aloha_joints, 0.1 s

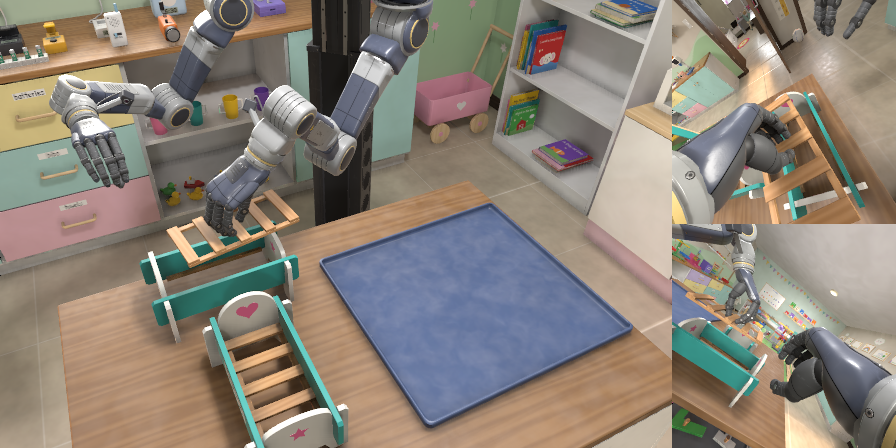R joints 48 41 -35 83 90 -73 -58, 572 -195 998, 37 52 -77, 43 63 64, 34, tips 15 22 125, 21 72 125, 4 71 126, -12 71 122, -27 74 109. L joints -21 50 19 83 10 -101 -26, 573 47 969, -6 -9 -99, -80 60 -1, 16, tips 15 -33 124, 21 -63 125, 4 -64 125, -13 -62 122, -27 -61 109. Torso joints 555. Base. Camera 1225 517 1609, -71 -29 -64, -37 93 -1
[-0.362, 0.872, 0.329, 1.441, 0.167, -1.759, -0.456, 0.17, 0.015, -0.033, 0.124, 0.021, -0.063, 0.125, 0.004, -0.064, 0.125, -0.013, -0.062, 0.122, -0.027, -0.061, 0.109, 0.830, 0.713, -0.611, 1.447, 1.575, -1.274, -1.009, 0.36, 0.015, 0.022, 0.125, 0.021, 0.072, 0.125, 0.004, 0.071, 0.126, -0.012, 0.071, 0.122, -0.027, 0.074, 0.109, 0.555, 0.000, 0.000, 0.000]

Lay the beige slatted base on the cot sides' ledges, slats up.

[-0.366, 0.873, 0.323, 1.360, 0.225, -1.714, -0.538, 0.01, 0.015, -0.044, 0.120, 0.021, -0.056, 0.123, 0.004, -0.062, 0.124, -0.012, -0.060, 0.121, -0.027, -0.061, 0.109, 0.830, 0.713, -0.611, 1.447, 1.576, -1.274, -1.009, 0.36, 0.015, 0.022, 0.125, 0.021, 0.072, 0.126, 0.004, 0.071, 0.126, -0.012, 0.072, 0.122, -0.027, 0.074, 0.109, 0.555, 0.000, 0.000, 0.000]
